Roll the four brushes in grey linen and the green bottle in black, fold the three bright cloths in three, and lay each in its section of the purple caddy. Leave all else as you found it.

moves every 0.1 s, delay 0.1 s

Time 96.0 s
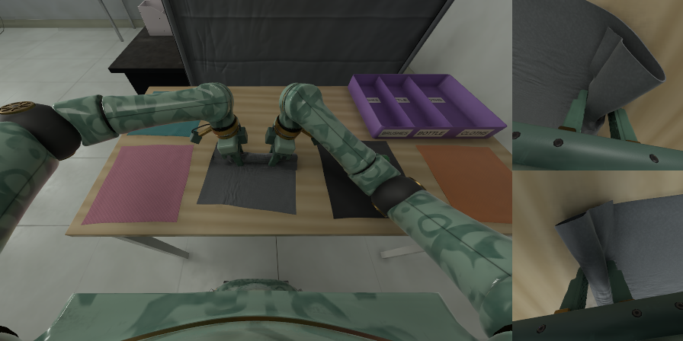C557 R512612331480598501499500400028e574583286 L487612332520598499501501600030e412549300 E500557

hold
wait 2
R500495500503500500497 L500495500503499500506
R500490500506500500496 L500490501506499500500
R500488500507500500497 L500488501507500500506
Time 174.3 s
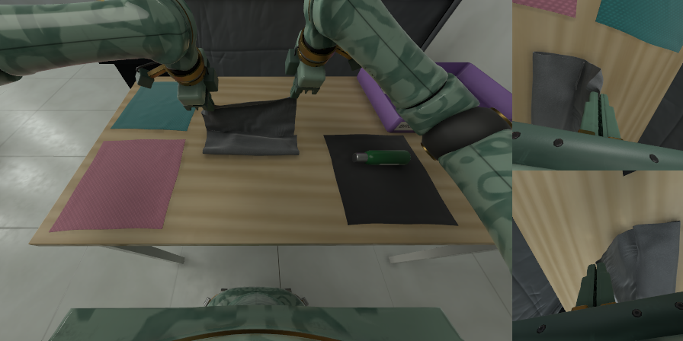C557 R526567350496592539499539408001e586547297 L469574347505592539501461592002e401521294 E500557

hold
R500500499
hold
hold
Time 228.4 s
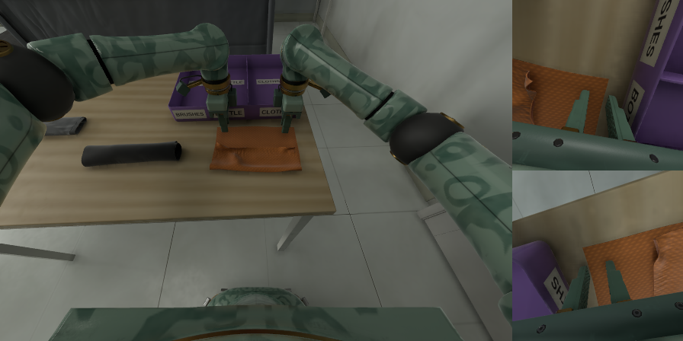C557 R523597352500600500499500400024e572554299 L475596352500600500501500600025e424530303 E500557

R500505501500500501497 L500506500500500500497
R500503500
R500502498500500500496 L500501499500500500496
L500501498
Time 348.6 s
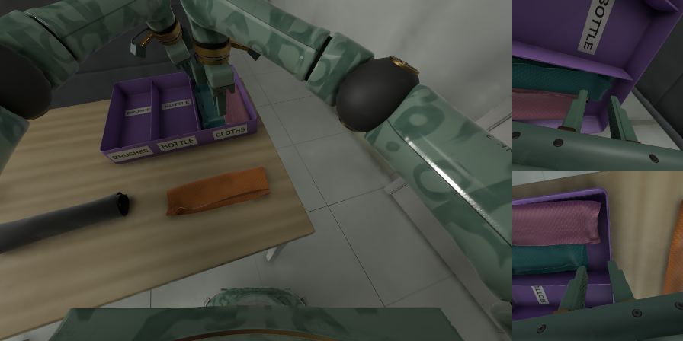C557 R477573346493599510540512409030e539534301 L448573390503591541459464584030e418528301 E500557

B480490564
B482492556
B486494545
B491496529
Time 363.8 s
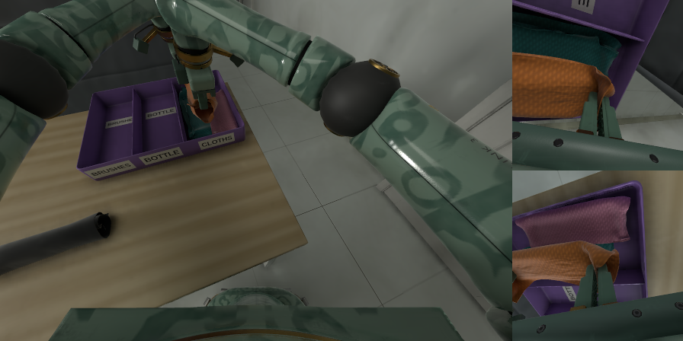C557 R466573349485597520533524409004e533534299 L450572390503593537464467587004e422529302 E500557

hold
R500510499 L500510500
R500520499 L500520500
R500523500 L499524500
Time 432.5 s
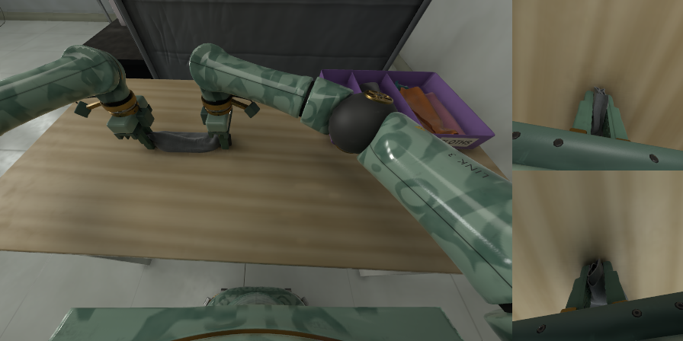C557 R478599337500600500497500400018e540545300 L422598336500600500503500600007e379541277 E500557

R500499500500500500491
R500499500500501500491
hold
hold
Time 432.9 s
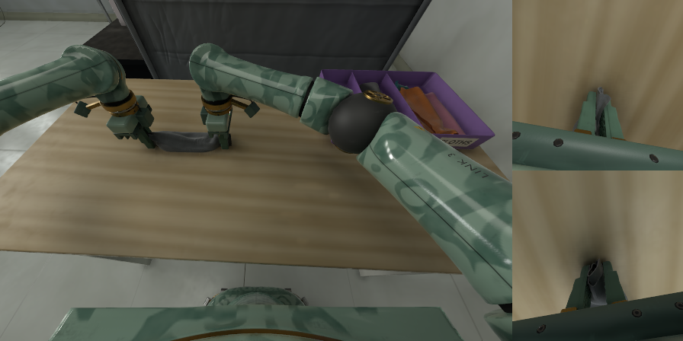C557 R478599337500600500497500400017e540545300 L422598336500600500503500600007e379541277 E500557

hold
R500498499 L501498500
R500496499 L501496500
R500495499 L501495499
R500494499 L501494499
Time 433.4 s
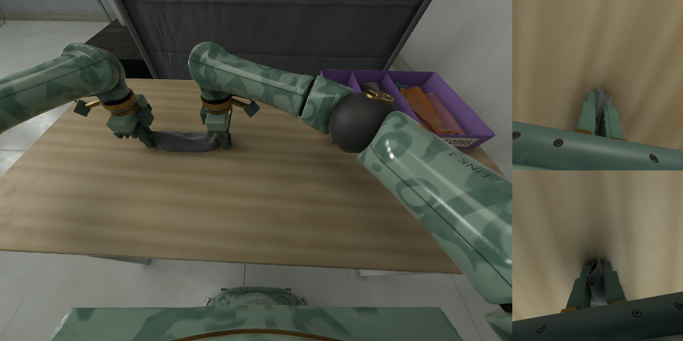C557 R478598337500600500497500400017e540544300 L422597336500600500503500600007e379540277 E500557

R499493500 L500493499
R499492500 L500492499
R500492499 L500492500
R500491499 L501491500
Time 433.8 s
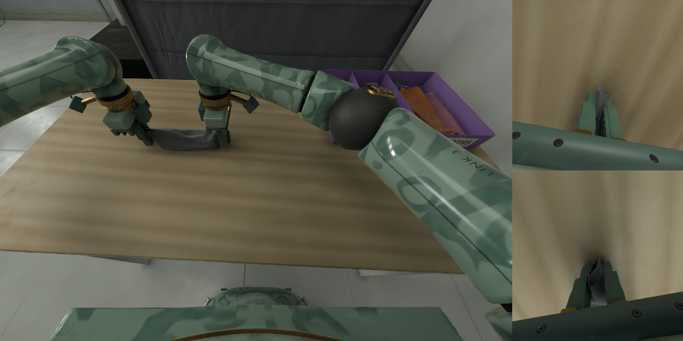C557 R478595337500600500497500400017e540542300 L422594336500600500503500600007e379539277 E500557

R500490499 L501490499
R500489499 L501489499
R500489500 L500489499
R500489500 L501489499
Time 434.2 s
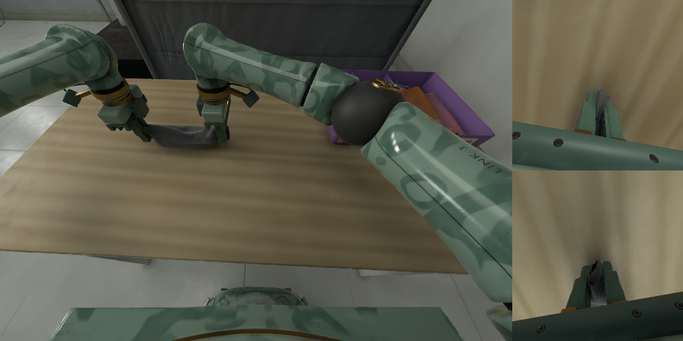C557 R478591337500600500497500400017e540541301 L422590336500600500503500600007e379537277 E500557

R500493499 L500493500
hold
hold
hold
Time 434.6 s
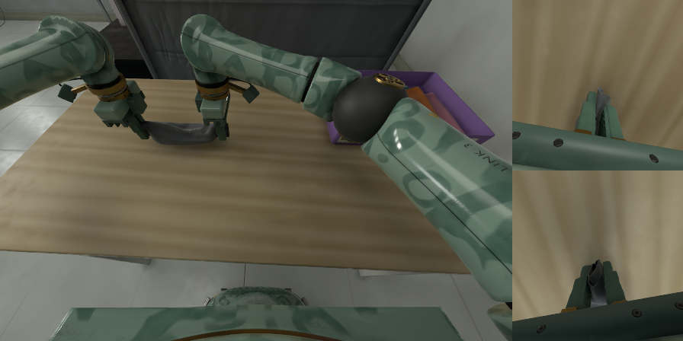C557 R478589337500600500497500400017e540539301 L422588336500600500503500600007e379536277 E500557

hold
R500491499 L500491499
R500484499 L500484499
R500481499500499500500 L500481499
R500482499 L501481499
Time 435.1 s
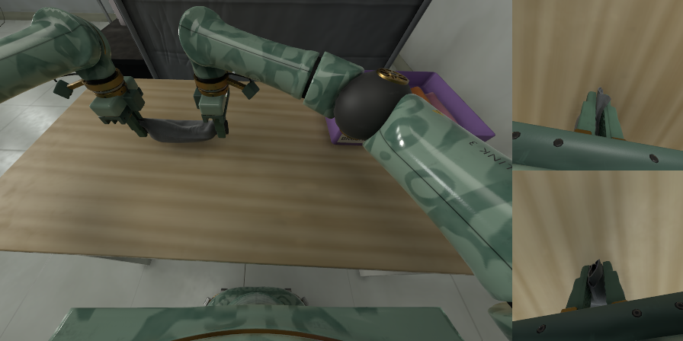C557 R478586337500600500497500400017e540537301 L422585336500600500503500600007e379534277 E500557

R500482499 L501482500
R501482499 L500482500
R500481500 L500481499
R500483500 L501483499
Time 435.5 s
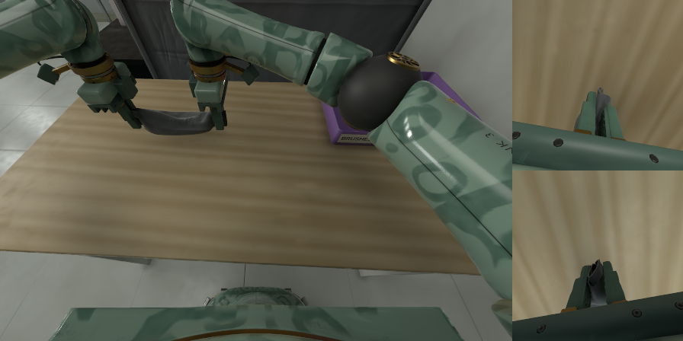C557 R478577337500600500497500400017e539531301 L422576336500600500503500600007e380530278 E500557

R500489499 L500489499
hold
hold
hold
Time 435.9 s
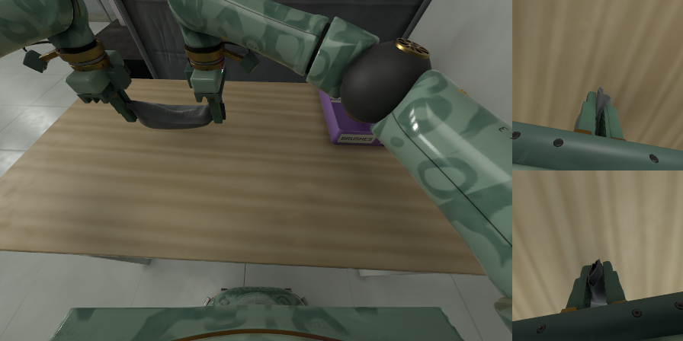C557 R478573337500600500497500400017e539529301 L422573336500600500503500600007e380528278 E500557

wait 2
B500499499
B501498497
B501496495
L501499500 B501495494
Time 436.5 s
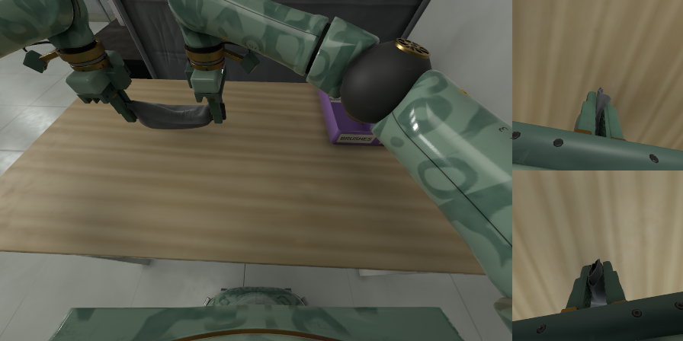C557 R478573337500600500497500400017e539529301 L422573336500600500503500600007e380528278 E500557

B501494493
B501492491
B502491490
B502491490
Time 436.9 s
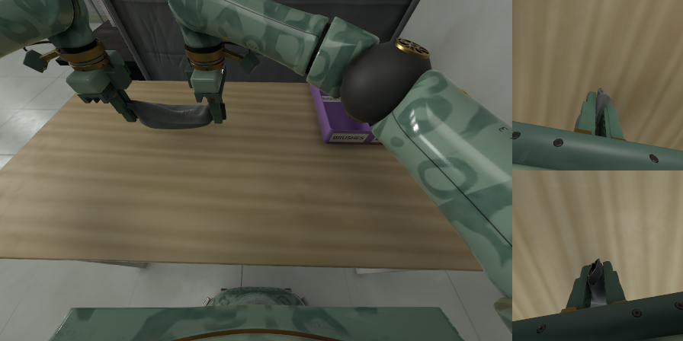C557 R478573337500600500497500400017e539529301 L422573336500600500503500600007e380528278 E500557

R500499500 B502490489
B502490488
B502490488
B501490489
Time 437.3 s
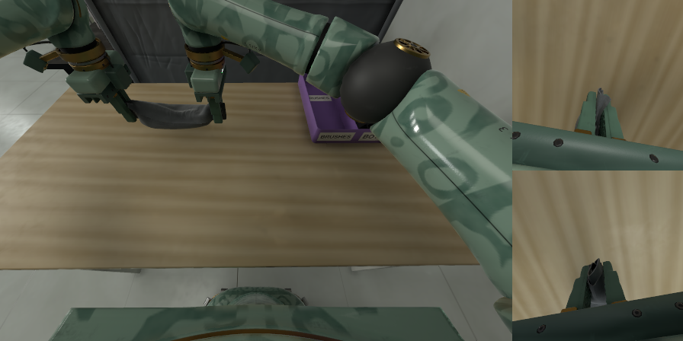C557 R478573337500600500497500400017e539529301 L422573336500600500503500600007e380528278 E500557

B501490489
B502491489
B502491490
B502492491
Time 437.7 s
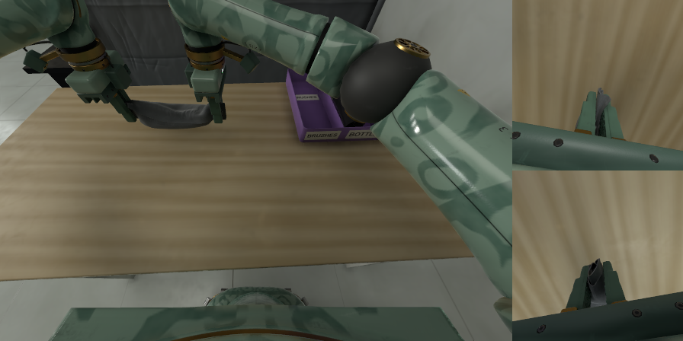C557 R478573337500600500497500400017e538529301 L422572336500600500503500600007e380528278 E500557

B501493492
B501494493
B501495495
B501497496
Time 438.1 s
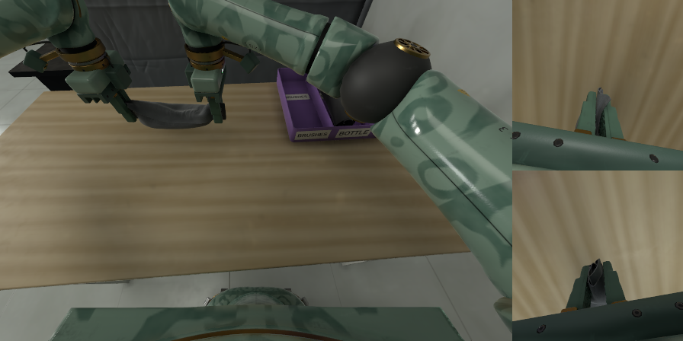C557 R478573337500600500497500400017e539529301 L422573336500600500503500600007e380528278 E500557

hold
B500499499
B500498499
B500497497
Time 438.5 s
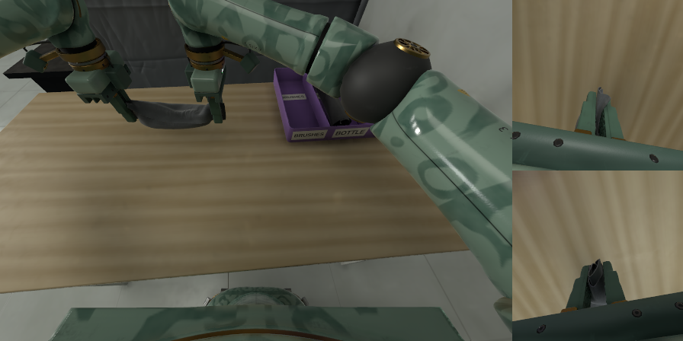C557 R478573337500600500497500400017e539529301 L422573336500600500503500600007e380528278 E500557

B501496495
B501495494
B501494493
B501493492
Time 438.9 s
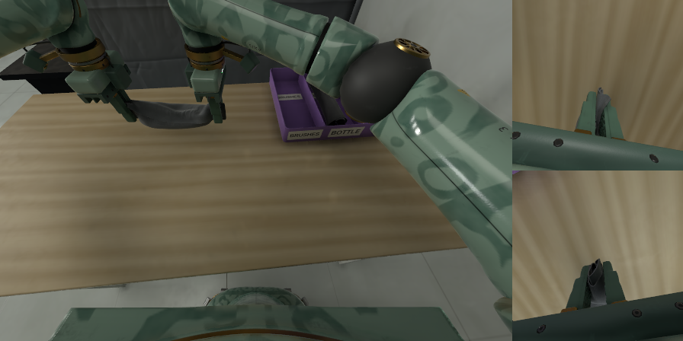C557 R478573337500600500497500400017e539529301 L422573336500600500503500600007e381528278 E500557

B502492491
B502491490
B502490489
B502490488
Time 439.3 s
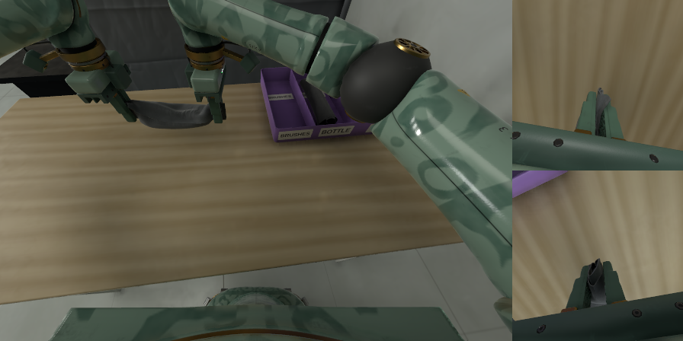C557 R478573337500600500497500400017e540529301 L422573336500600500503500600007e381528279 E500557

B502490488
B502490489
B501490489
B501491489
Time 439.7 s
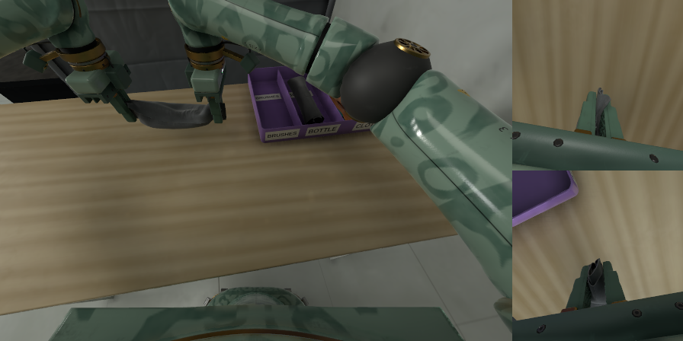C557 R478573337500600500497500400017e540529300 L422573336500600500503500600007e381528279 E500557

B502491490
B502492491
B501493492
B501494493
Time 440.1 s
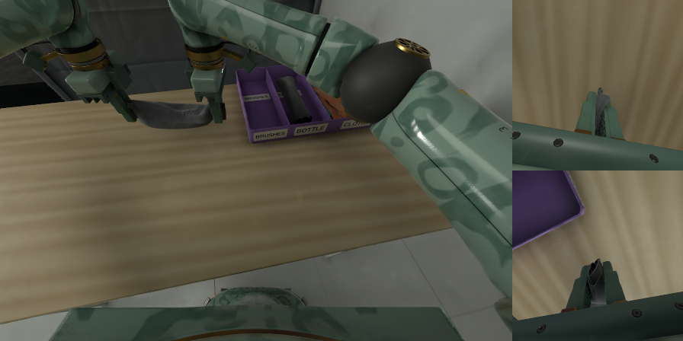C557 R478573337500600500497500400017e539529300 L422573336500600500503500600007e380528278 E500557

B501496495
B501497497
B500498498
hold
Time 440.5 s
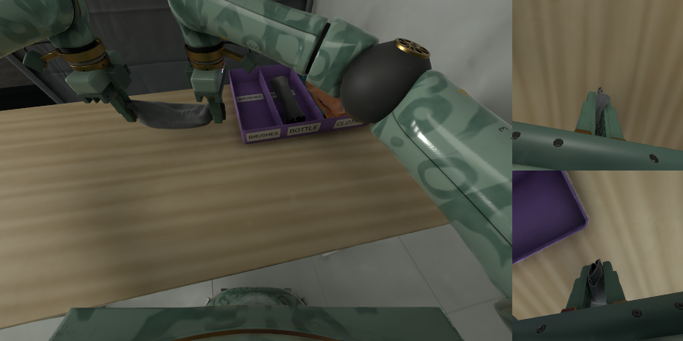C557 R478573337500600500497500400017e539529301 L422573336500600500503500600007e380528278 E500557

B500499498
B501497497
B501496496
B501495494
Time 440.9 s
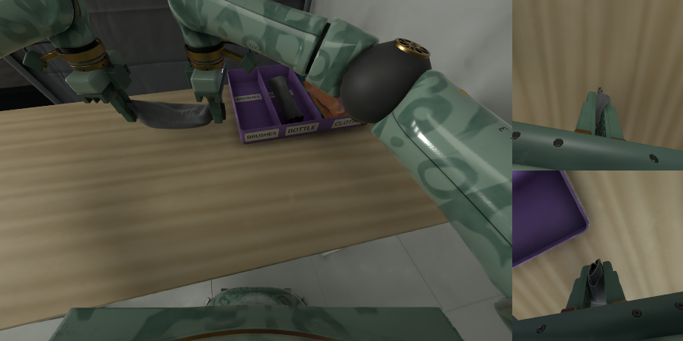C557 R478573337500600500497500400017e539529301 L422573336500600500503500600007e380528278 E500557

B501494492
B501492491
B502491490
B502491490
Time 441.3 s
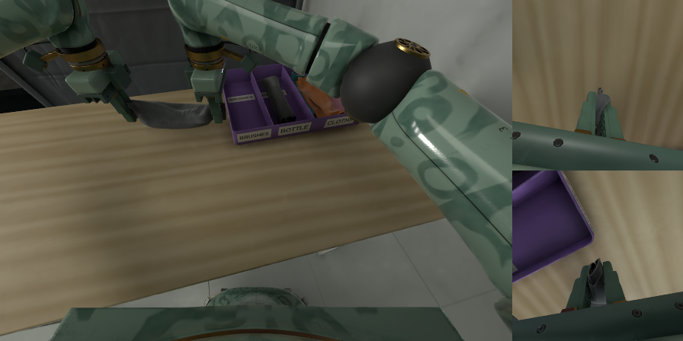C557 R478573337500600500497500400017e540529301 L422573336500600500503500600007e381528279 E500557

B502490489
B502490488
B502490488
B502490489
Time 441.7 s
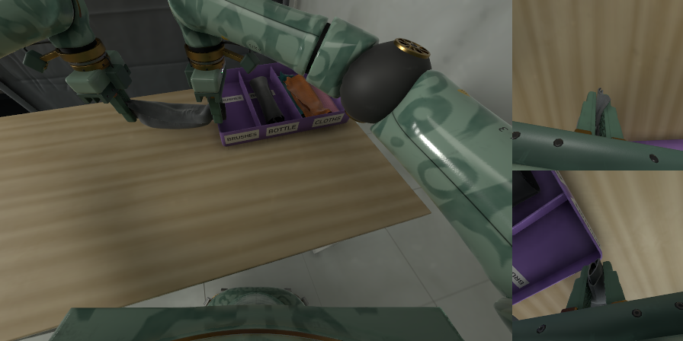C557 R478573337500600500497500400017e539529301 L422573336500600500503500600007e380528278 E500557

B502490489
B501491489
B501492490
B501492491
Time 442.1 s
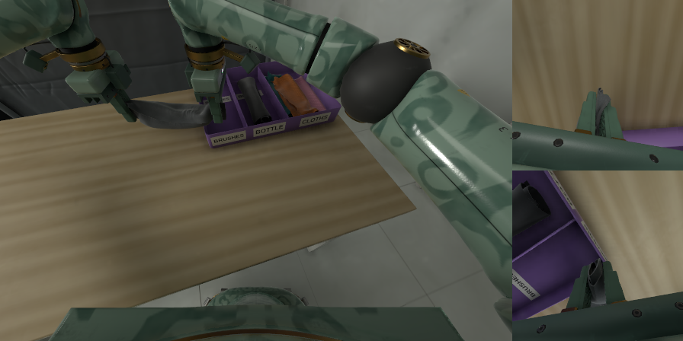C557 R478573337500600500497500400017e538529301 L422573336500600500503500600007e380528278 E500557

B501493493
B501495494
B501496496
B501497497
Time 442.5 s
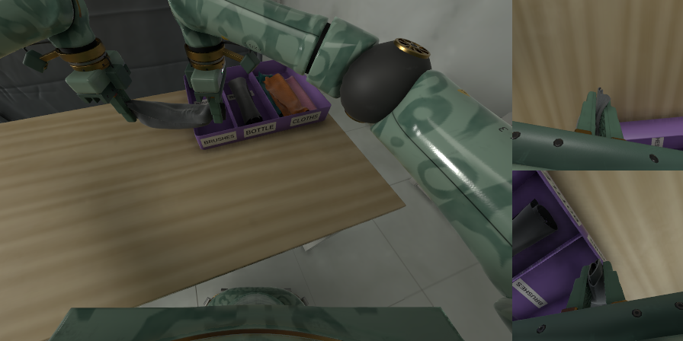C557 R478573337500600500497500400017e539529301 L422573336500600500503500600007e380528278 E500557

hold
B500499498
B501496496
B501494493
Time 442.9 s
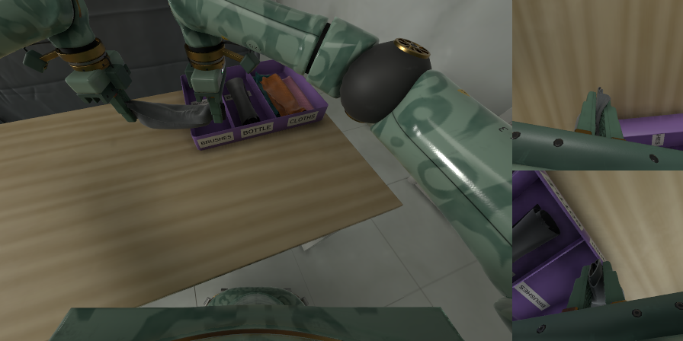C557 R478573337500600500497500400016e540529301 L422573336500600500503500600007e381528279 E500557

B501492491
B502492491
B502493492
B501495494
